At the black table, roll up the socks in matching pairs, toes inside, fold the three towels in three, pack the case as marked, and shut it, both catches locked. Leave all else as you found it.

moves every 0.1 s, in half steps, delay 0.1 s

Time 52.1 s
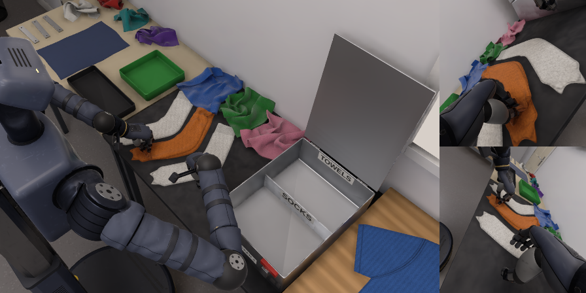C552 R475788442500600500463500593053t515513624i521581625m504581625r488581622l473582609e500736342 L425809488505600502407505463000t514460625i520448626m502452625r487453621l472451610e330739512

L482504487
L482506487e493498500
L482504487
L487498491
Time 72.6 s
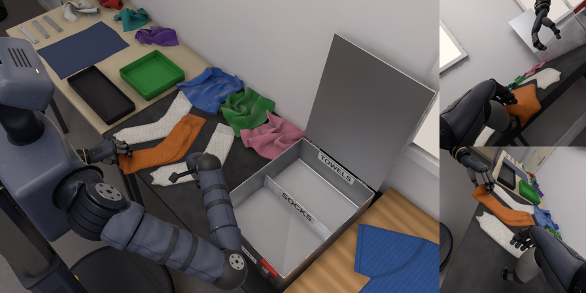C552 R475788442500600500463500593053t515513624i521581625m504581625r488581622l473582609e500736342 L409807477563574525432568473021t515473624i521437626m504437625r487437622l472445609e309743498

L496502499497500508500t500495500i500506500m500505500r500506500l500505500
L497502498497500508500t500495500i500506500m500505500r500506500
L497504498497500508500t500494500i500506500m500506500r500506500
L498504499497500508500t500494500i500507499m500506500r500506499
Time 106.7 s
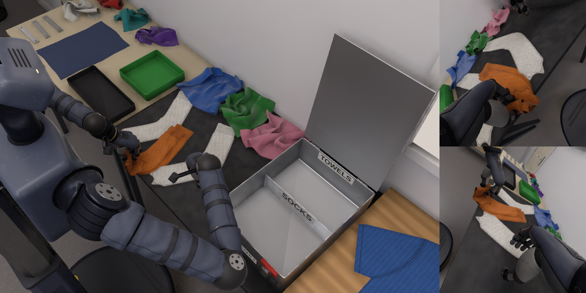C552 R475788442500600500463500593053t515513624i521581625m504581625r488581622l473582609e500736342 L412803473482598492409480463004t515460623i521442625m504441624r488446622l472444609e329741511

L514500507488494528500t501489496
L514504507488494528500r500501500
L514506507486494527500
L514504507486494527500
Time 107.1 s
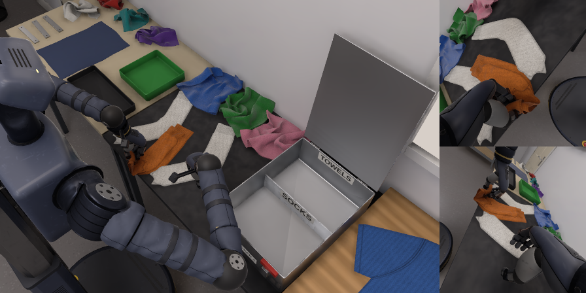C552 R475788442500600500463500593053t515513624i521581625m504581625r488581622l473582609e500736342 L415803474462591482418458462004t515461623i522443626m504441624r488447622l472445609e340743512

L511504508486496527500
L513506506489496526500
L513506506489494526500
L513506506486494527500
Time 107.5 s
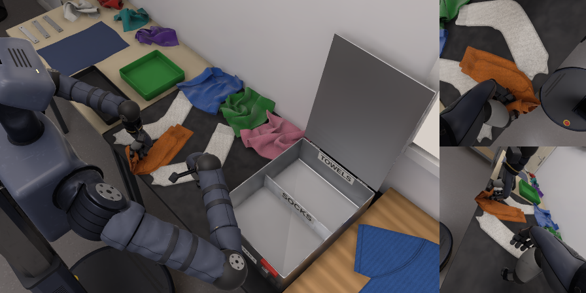C552 R475788442500600500463500593053t515513624i521581625m504581625r488581622l473582609e500736342 L417804475446580472429439464004t515461623i522443626m504441624r488447622l472445609e350745513

L513506509486494527500
L513506506487496525500
L508504503494498515500
hold
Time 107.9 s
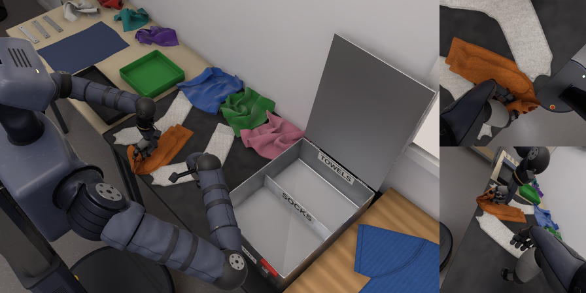C552 R475788442500600500463500593053t515513624i521581625m504581625r488581622l473582609e500736342 L419805476434565462443424468004t515461623i522443625m505441624r488447622l472445609e359746511

L498500499500500500500
L497500500
hold
hold
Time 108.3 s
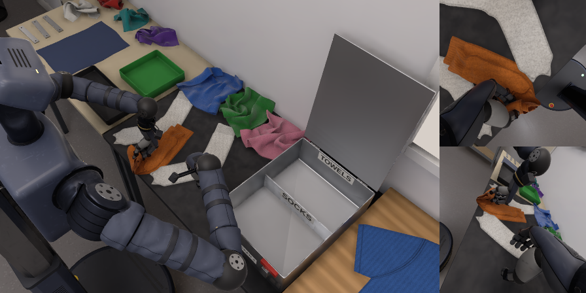C552 R475788442500600500463500593053t515513624i521581625m504581625r488581622l473582609e500736342 L419805476434564462444424468004t515461623i522443625m505441624r488447622l472445609e360746511

hold
hold
L498498499
L497496498t501491497i499506498m500501500r500498500l500498500
L497496498t500500499i499499499m500497500r500493500l500493500
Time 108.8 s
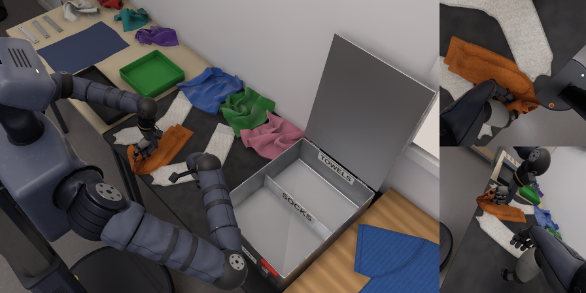C552 R475788442500600500463500593053t515513624i521581625m504581625r488581622l473582609e500736342 L419804476434565462444424468004t515461623i522443625m505441624r488447622l472445609e360746511

L497496498t500509501i500494500m500494501r500490500l500492500
L497494498t500511501i500493500r500490500l500490500
L497494498t500510501i500493500m500496500
Lt500504500i500497500
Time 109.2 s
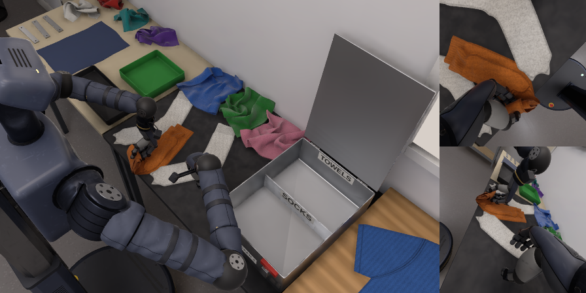C552 R475788442500600500463500593053t515513624i521581625m504581625r488581622l473582609e500736342 L418804476434565462444424468016t515468624i521437625m504436625r488437622l472436609e360746511

Lm500499500
hold
hold
hold
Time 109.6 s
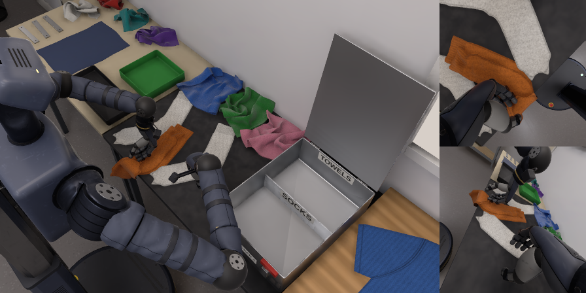C552 R475788442500600500463500593053t515513624i521581625m504581625r488581622l473582609e500736342 L418803476434565462444424468023t515472624i521434625m504434625r488434622l472433609e359746511

hold
hold
hold
hold
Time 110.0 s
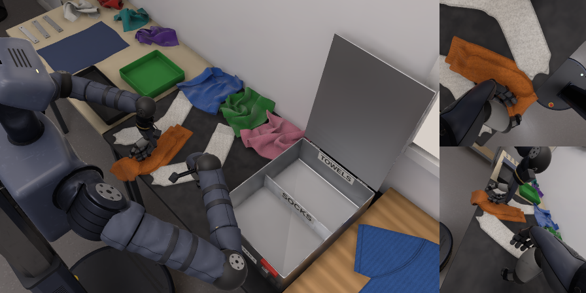C552 R475788442500600500463500593053t515513624i521581625m504581625r488581622l473582609e500736342 L418803476434565462444424468023t515472624i521434625m504434625r488434622l472433609e359746511

hold
hold
hold
hold
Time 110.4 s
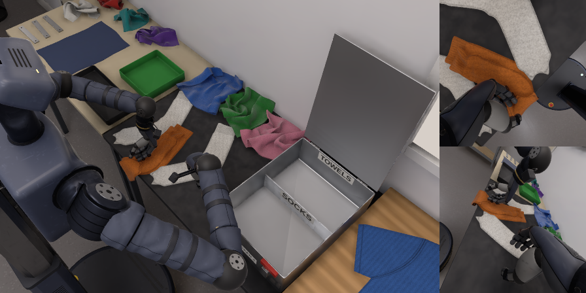C552 R475788442500600500463500593053t515513624i521581625m504581625r488581622l473582609e500736342 L418803476434565462444424468023t515472624i521434625m504434625r488434622l472433609e359746511

hold
hold
hold
hold
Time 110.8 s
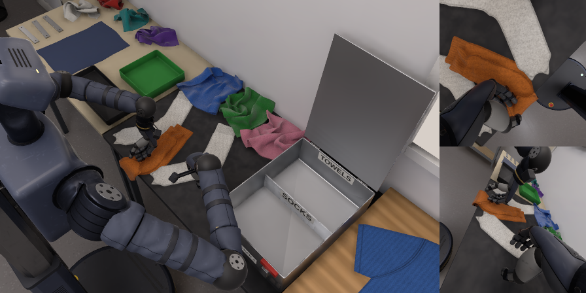C552 R475788442500600500463500593053t515513624i521581625m504581625r488581622l473582609e500736342 L418803476434565462444424468023t515472624i521434625m504434625r488434622l472433609e359746511

hold
hold
hold
hold
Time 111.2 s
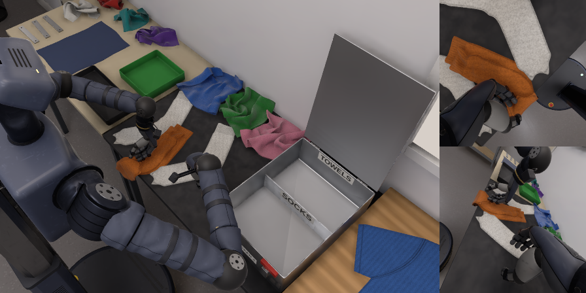C552 R475788442500600500463500593053t515513624i521581625m504581625r488581622l473582609e500736342 L418803476434565462444424468023t515472624i521434625m504434625r488434622l472433609e359746511

hold
hold
hold
hold
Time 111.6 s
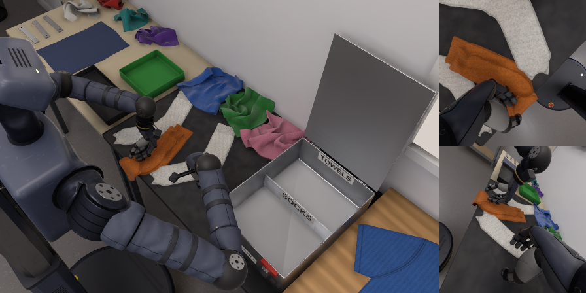C552 R475788442500600500463500593053t515513624i521581625m504581625r488581622l473582609e500736342 L418803476434565462444424468023t515472624i521434625m504434625r488434622l472433609e359746511

hold
hold
hold
hold
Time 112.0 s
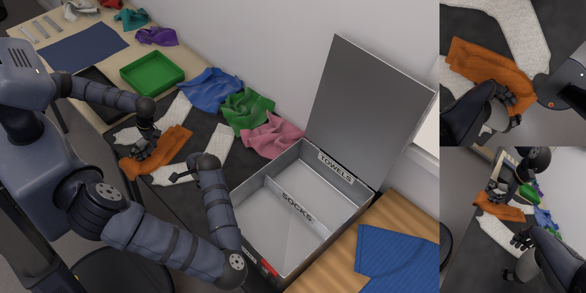C552 R475788442500600500463500593053t515513624i521581625m504581625r488581622l473582609e500736342 L418803476434565462444424468023t515472624i521434625m504434625r488434622l472433609e359746511

hold
L509492508507494490500t500499500r500501500l501501500
L516482519513490478500t500495499i500503499m500501499e479484512
L520478524517490473500t500500501i499500500m499500500e475480514
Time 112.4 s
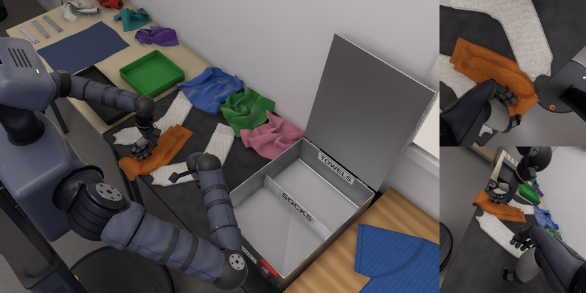C552 R475788442500600500463500593053t515513624i521581625m504581625r488581622l473582609e500736342 L419802477438569463441427464022t515471624i521434625m504434625r488435622l472433609e359746512

L520480521518490474500t500497500i500501500m500501500
L520482521518488474500t501493499i500503500m500502500
L521484522517488473500t500501500i500501500m500501500
L529494528518492474500i500499500
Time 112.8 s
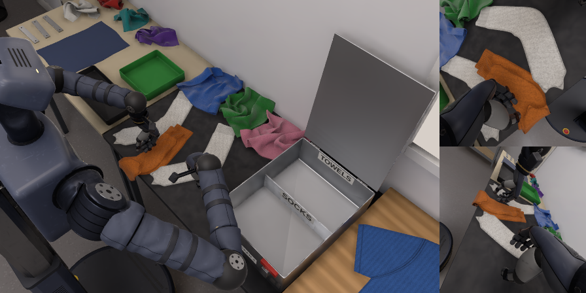C552 R475788442500600500463500593053t515513624i521581625m504581625r488581622l473582609e500736342 L424799482456584469432446451014t516466624i521437625m504436625r488435622l473433609e354742514

L536504535519494477500
L541510539519494477500
L541510539520494475500
L540510537520494475500
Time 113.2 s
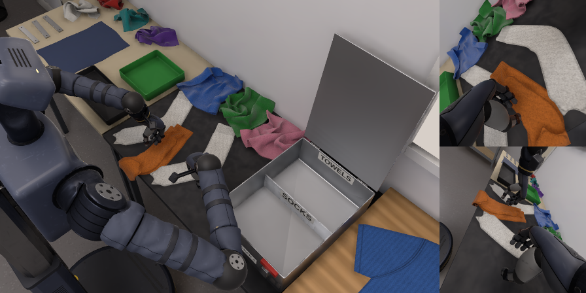C552 R475788442500600500463500593053t515513624i521581625m504581625r488581622l473582609e500736342 L433800490473594479427466441020t515471624i521436625m504436625r488435622l473434609e351743514

L540510537520494475500
L540512537520494475500
L539512535520494475500
L526514523514498483500
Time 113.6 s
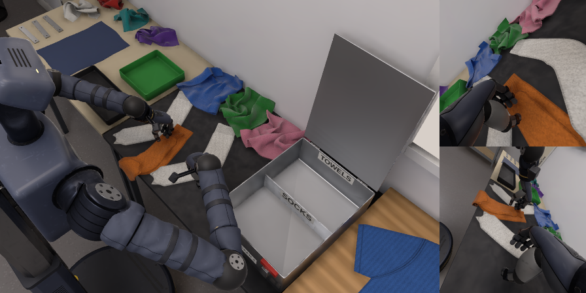C552 R475788442500600500463500593053t515513624i521581625m504581625r488581622l473582609e500736342 L442802499491599493425489435020t515471624i521436625m504436625r488435622l473434609e351745512

L510518510507500490500e498504496
L503520502503500495500
L500520503503500495500
L500520500502500497500
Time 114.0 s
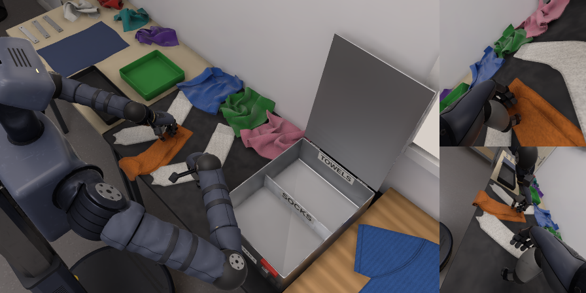C552 R475788442500600500463500593053t515513624i521581625m504581625r488581622l473582609e500736342 L445806501498600498425498434020t515471624i521436625m504436625r488435622l473434609e350746511

L503518502502498497500
L511512508
L519504515
L523500519
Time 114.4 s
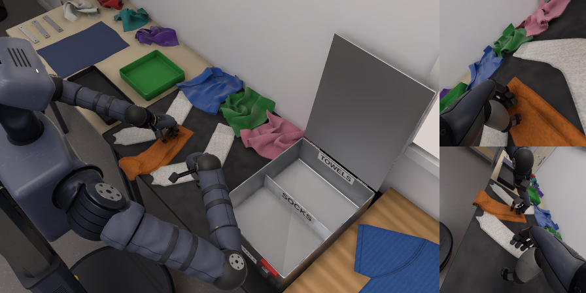C552 R475788442500600500463500593053t515513624i521581625m504581625r488581622l473582609e500736342 L446809502500600500425500433020t515471624i521436625m504436625r488435622l473434609e351748510

L525500520
L523500519
L523500519i500500501
L523500519
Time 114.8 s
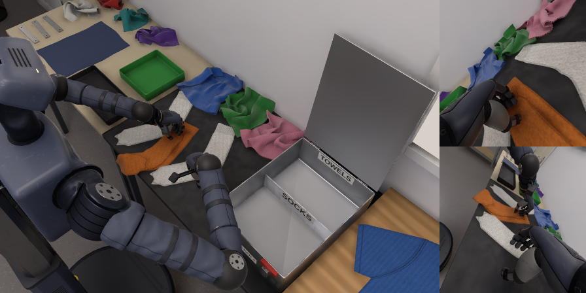C552 R475788442500600500463500593053t515513624i521581625m504581625r488581622l473582609e500736342 L452809507500600500425500433020t515471624i521436625m504436625r488435622l473434609e354748510

L523500519
L523500519t500499500
L523500519
L523500519e522494503
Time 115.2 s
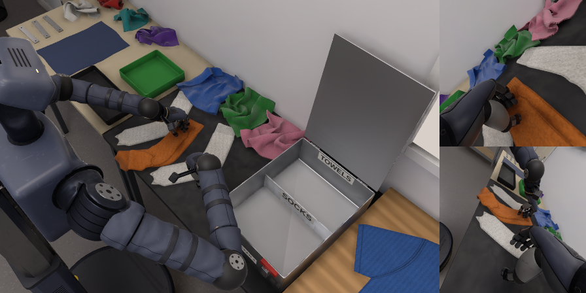C552 R475788442500600500463500593053t515513624i521581625m504581625r488581622l473582609e500736342 L457809511500600500426500433020t515471624i521436626m504436625r488435622l473434609e359748510

L523502519e522492503
L525502517i501499500
L523500516
L514500512i500499499
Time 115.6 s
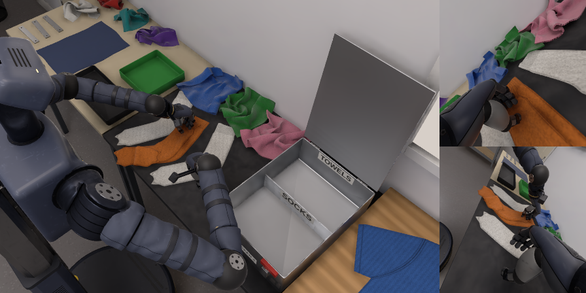C552 R475788442500600500463500593053t515513624i521581625m504581625r488581622l473582609e500736342 L462809514500600500426500433019t515470624i521436626m504436625r488435622l473434609e363747510

hold
hold
Li500499500
hold
Li500500501
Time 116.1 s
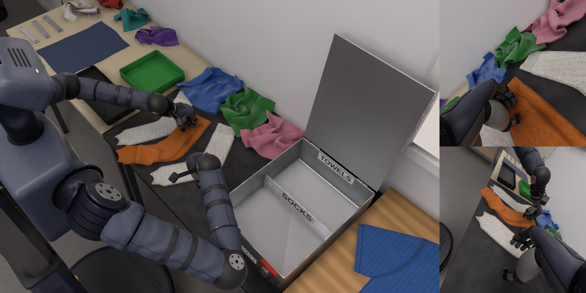C552 R475788442500600500463500593053t515513624i521581625m504581625r488581622l473582609e500736342 L463809516500600500426500433020t515470624i521435625m504436625r488435622l473434609e365747510

Lt501500500
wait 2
L492484494t500505499i500496499m500496500r500496500l500496500
L484466489t500515499i500486499m500488500r500488500l500488500
L479458488t500516500i500485500m500486500r500487500l500488500
L475460487501502498500t500510500r500490500l500491500
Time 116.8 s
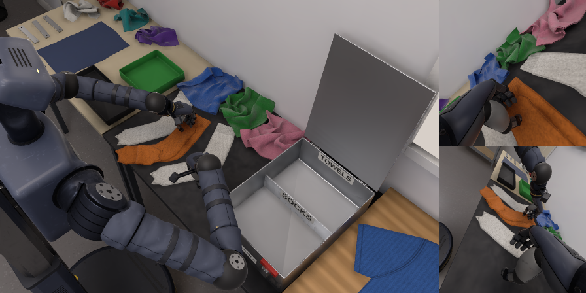C552 R475788442500600500463500593053t515513624i521581625m504581625r488581622l473582609e500736342 L461806514500600500425500433031t515476624i521430625m504431625r488430622l473428609e363746511

L456476476503506495500i500497500l500495500
L434494466506512492500
L421502460507514490500e413492505
L418502460507514490500e413486503
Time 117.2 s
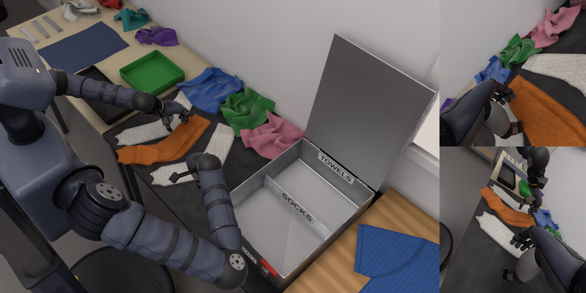C552 R475788442500600500463500593053t515513624i521581625m504581625r488581622l473582609e500736342 L452800510504600502423505437050t515486624i521421625m504421625r488420622l473419609e353744513

L421502460505516489500e413484498
L423502461505516489500e414482494
L423502461505514489500e416478491
L421502460506514487500e419472487
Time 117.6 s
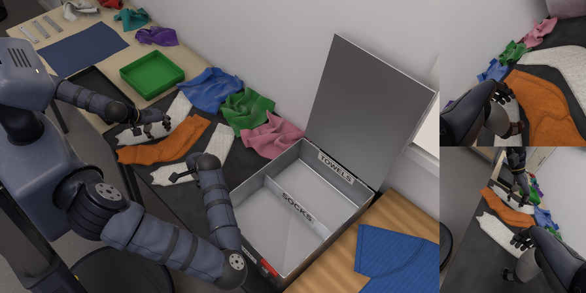C552 R475788442500600500463500593053t515513624i521581625m504581625r488581622l473582609e500736342 L436800501513599507417514446050t515486624i521421625m504421625r488420622l473418609e334741512

L421502460506516487500
L421502460505516489500
L421502462507514490500
L421502462507514490500
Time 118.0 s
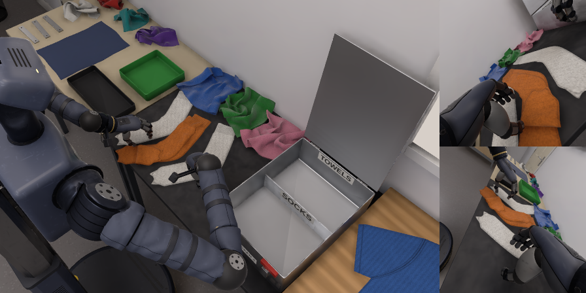C552 R475788442500600500463500593053t515513624i521581625m504581625r488581622l473582609e500736342 L419800492522597510413524456050t515486624i521421625m504421625r488420622l473418609e317734509

L423502461506514487500
L426504463506514487500
L444512476508512481500
L465518488508510474500
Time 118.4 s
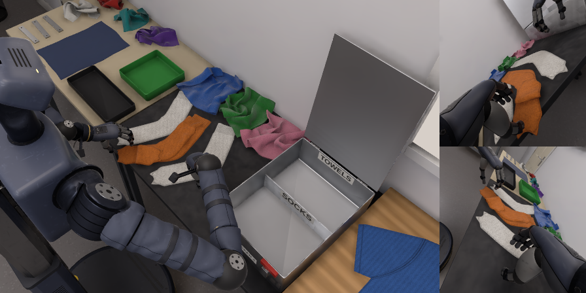C552 R475788442500600500463500593053t515513624i521581625m504581625r488581622l473582609e500736342 L403801484532594512412534467050t515486624i521421625m504421625r488420622l473418609e304725505

L476524493508510471500
L479524492509510470500
L479522492509510470500
L479522492509510470500
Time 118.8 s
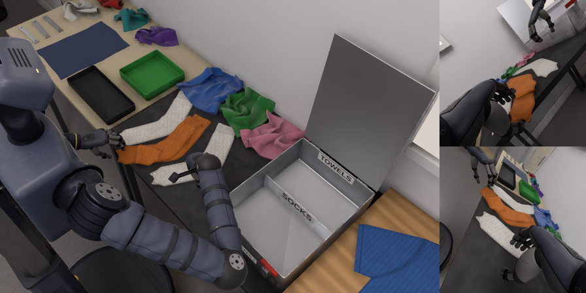C552 R475788442500600500463500593053t515513624i521581625m504581625r488581622l473582609e500736342 L397805482551585515419553476050t515486624i521421625m504421625r488420622l473418609e301726502

L489526495508506471500
L501528498506502470500e516550487
L507528500505500472500
L509526501505500475500
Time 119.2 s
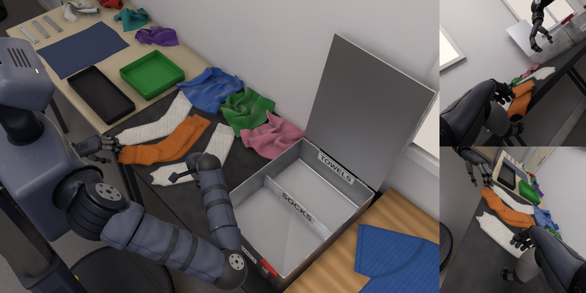C552 R475788442500600500463500593053t515513624i521581625m504581625r488581622l473582609e500736342 L395810481568571517431571483050t515486624i521421625m504421625r488420622l473418609e302734499

L504516501504500483500
L502506501
hold
hold
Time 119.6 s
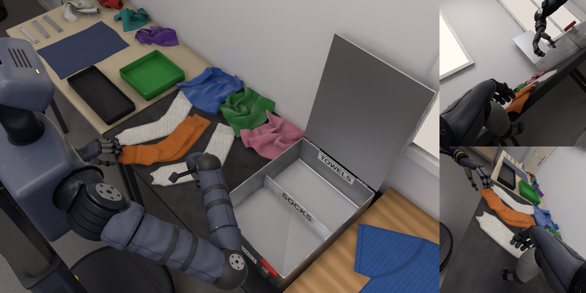C552 R475788442500600500463500593053t515513624i521581625m504581625r488581622l473582609e500736342 L397813481577561519441579485050t515486624i521421625m504421625r488420622l473418609e305741496

L504506498
L509514494
L512516494
L511514495
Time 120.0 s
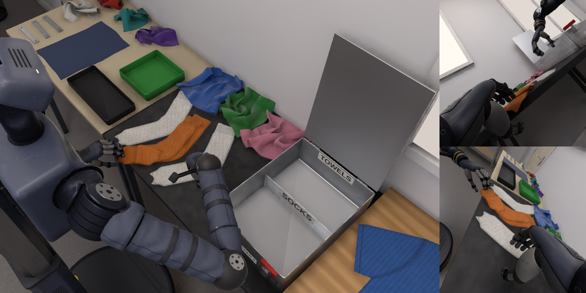C552 R475788442500600500463500593053t515513624i521581625m504581625r488581622l473582609e500736342 L398815481577561519441579485050t515486624i521421625m504421625r488420622l473418609e305742495

L505510496
L501504498
hold
hold
L503498500t500491500i500508500m500508500r500509500l500508500
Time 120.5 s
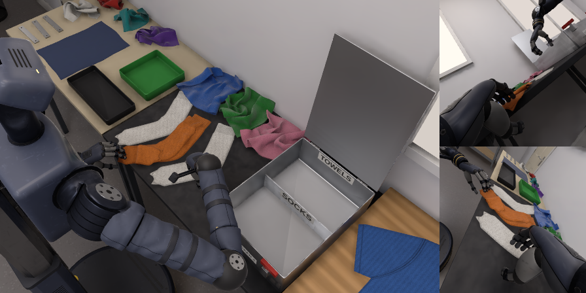C552 R475788442500600500463500593053t515513624i521581625m504581625r488581622l473582609e500736342 L399816480577561519441579485050t515486624i521421625m504421625r488420622l473418609e306744495

L506496502501500498500t500488500i500512500m500512500r500512500l500511500
L506494502t500488500i500511500m500512500r500513500l500511500
L503496502501500498500t500490500i500512500m500512500r500506500l500511500
L502500501501500498500t500492501i500505500m500506500r500506499l500505500
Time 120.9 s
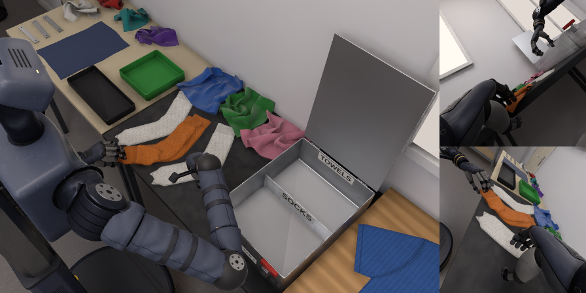C552 R475788442500600500463500593053t515513624i521581625m504581625r488581622l473582609e500736342 L400815480578560519442580486028t515474624i521431626m504431626r487433622l473430609e307744495

L502500501500500497500t500498500i500506499l500504500
L502502501i500503499r500504500l500502500
L503500502501500498500t500491497i499509498m500506498r500506500l500506500
L503498502501500498500t501481494i499513497m500508498
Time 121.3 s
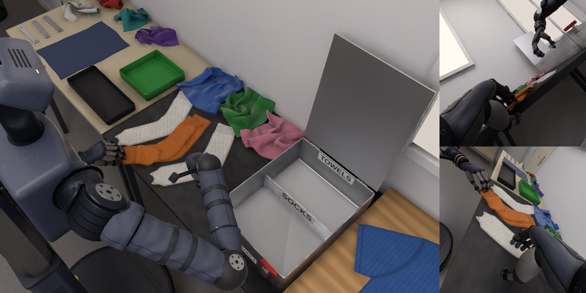C552 R475788442500600500463500593053t515513624i521581625m504581625r488581622l473582609e500736342 L401814481579558519443581486020t515470624i521435625m504434626r487438622l472436609e307745495

L503498502t502478492i499514496m500508497
L502500501500500497500t502487495r500503500l500502500
L502500501t501495499i500508498m500504499l500502500
L503500502t500499500i500506498m500502500r500502500
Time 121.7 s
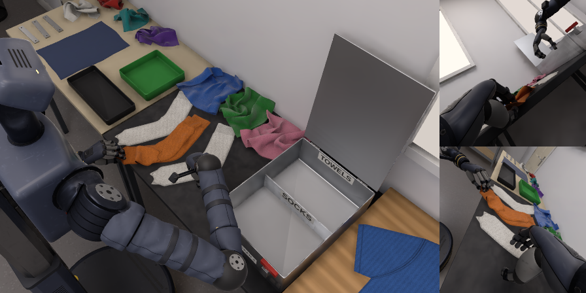C552 R475788442500600500463500593053t515513624i521581625m504581625r488581622l473582609e500736342 L402813481580556520445583486000t516455620i521441624m504441624r487443622l472441609e307745495

L503498502501500498500t500501501i500505499r500502500l500502500
Lt500503501i500504499m500501500r500503500
Lt500505502i500502500r500502500
Lt500505502i500501500m500500501l500501500
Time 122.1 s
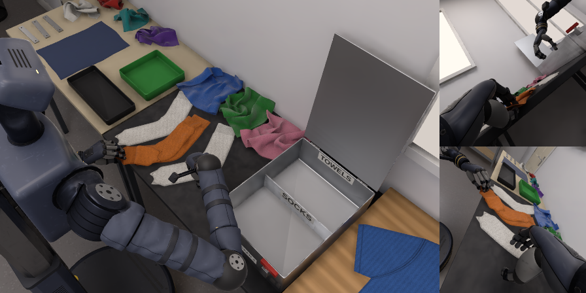C552 R475788442500600500463500593053t515513624i521581625m504581625r488581622l473582609e500736342 L402813481581556520446583487001t516458622i521443625m504442624r487445622l472443609e307745495

Lt500505502
Lr500502500l500501500
Ll500501500
L502500501499500502500
L502498501496500512500t499501500
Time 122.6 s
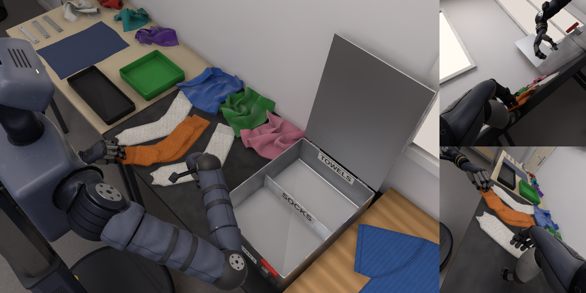C552 R475788442500600500463500593053t515513624i521581625m504581625r488581622l473582609e500736342 L402813481581556520446583487006t516464624i521443625m504442625r487446622l472445609e307745495

L502496501496500524500
L502494501494500530500
L502494501491500530500t500501500
L500494500492500529500
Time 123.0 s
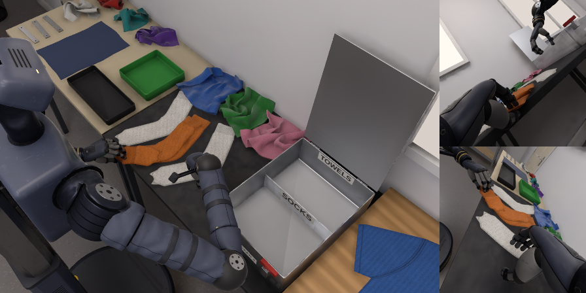C552 R475788442500600500463500593053t515513624i521581625m504581625r488581622l473582609e500736342 L402812481572567518435574484007t515465624i521443625m504442625r487446622l472445609e305740497

L502494501492500529500
L503494500494500530500
L503494500494500530500
L502494501492500529500
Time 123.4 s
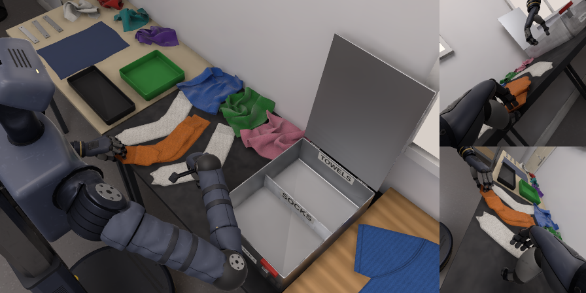C552 R475788442500600500463500593053t515513624i521581625m504581625r488581622l473582609e500736342 L402812481556582514420557480008t515465624i521443625m504441625r487447622l472445609e303734500

L502494501493500527500
L500496500496502517500
Li500499500
L500500500499500502500
